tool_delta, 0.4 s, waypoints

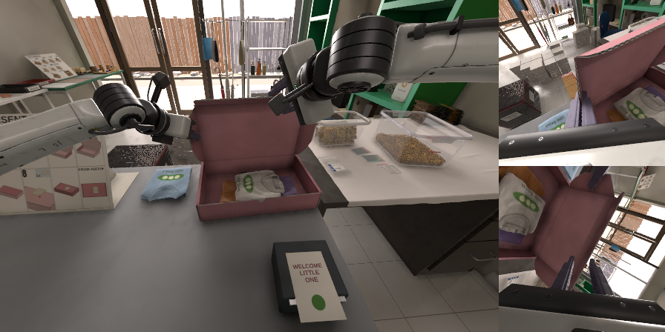R 71 135 466, -21 44 87, -38 -86 34, 37. L -172 258 512, 20 61 77, 96 3 -27, 2. Base. Head -6 36. Camera 1249, 0 59 81, 100 0 0

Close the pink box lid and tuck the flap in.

R465481495500514452500 L500500500500501499501 B500500500
